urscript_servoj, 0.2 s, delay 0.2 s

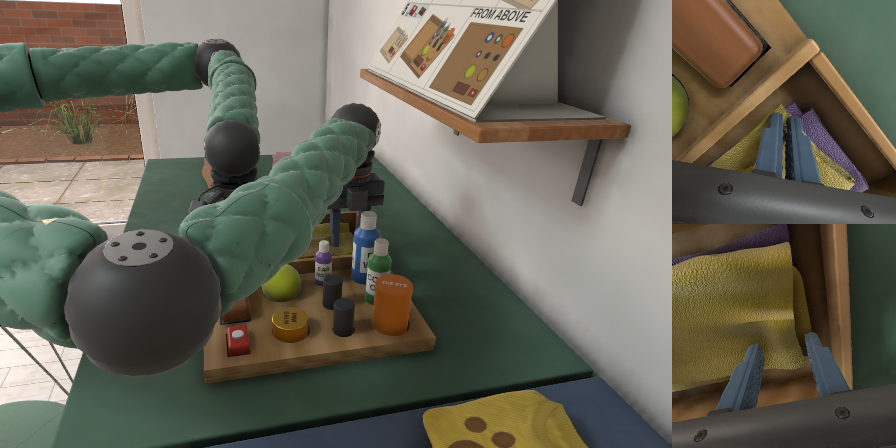R joints 85 38 -83 97 -94 93 -33, 823 -149 50, 0 1 -100, 100 2 0, 40. L joints 94 13 -97 107 92 -83 129, 616 -173 32, 0 0 -100, -57 82 0, 5. Torso joints 521. Base. Camera 587 -893 460, 24 86 -44, 97 -25 4
servoj([1.4843, 0.6713, -1.4562, 1.6869, -1.6389, 1.6306, -0.5844]) # right
rq_move(162) # right
servoj([1.6455, 0.2242, -1.6906, 1.8723, 1.6037, -1.4493, 2.2491]) # left
rq_move(243) # left
set_torso([0.521])
set_base([0.000, 0.000, 0.0000])

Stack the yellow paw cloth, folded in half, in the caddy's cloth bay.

servoj([1.4959, 0.6593, -1.4529, 1.6623, -1.6390, 1.6406, -0.5994]) # right
rq_move(148) # right
servoj([1.6428, 0.2240, -1.6922, 1.8726, 1.6031, -1.4475, 2.2513]) # left
rq_move(248) # left
set_base([0.000, 0.000, -0.0001])
